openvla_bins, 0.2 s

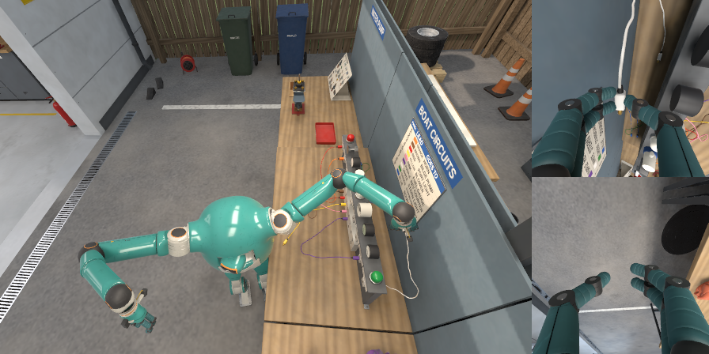R -462 560 929, 1 78 63, 99 9 -13, 28, tips 0 -23 145, 12 22 147, -12 22 147. L 600 223 1076, 44 41 80, -90 22 39, 9, tips 0 13 145, 12 -13 146, -12 -13 146. Base. Camera 2197, -7 -62 -78

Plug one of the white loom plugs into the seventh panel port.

128 128 128 128 128 128 56 128 128 128 128 128 128 128 128 128 123 108 87 130 162 118 0 128 128 128 128 128 128 128 128 128 128 128 128
